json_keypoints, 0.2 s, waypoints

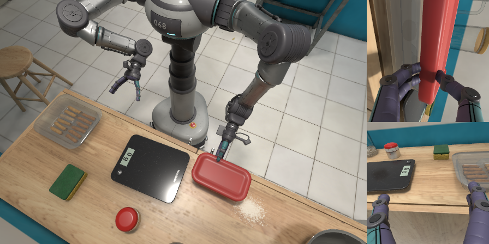R 343 -47 95, 95 12 -29, 12 -99 0, 83, tips 0 -50 96, 8 49 97, -8 49 97. L 400 324 60, 93 0 -36, 36 1 93, 11, tips 0 12 95, 8 -10 97, -8 -10 97. Camera 601 305 657, -40 -20 -89, -44 90 0
{"right": {"points": [228.7, -60.9, 130.5, 336.4, 4.2, 95.5, 348.8, -98.2, 95.2], "thumb": [0.0, -49.9, 96.1], "index": [7.6, 49.0, 96.9], "middle": [-7.6, 49.0, 96.9]}, "left": {"points": [287.6, 324.1, 102.6, 405.4, 324.4, 74.6, 394.3, 324.2, 45.3], "thumb": [0.0, 12.2, 95.1], "index": [7.6, -10.4, 96.8], "middle": [-7.6, -10.4, 96.9]}}

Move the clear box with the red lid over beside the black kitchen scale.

{"right": {"points": [228.8, -60.7, 130.4, 336.4, 4.5, 95.5, 348.9, -98.0, 95.2]}, "left": {"points": [288.0, 323.3, 106.8, 403.6, 324.5, 73.1, 396.3, 324.6, 54.0], "thumb": [0.0, -21.4, 66.4], "index": [7.6, 19.6, 74.8], "middle": [-7.6, 20.3, 75.3]}}
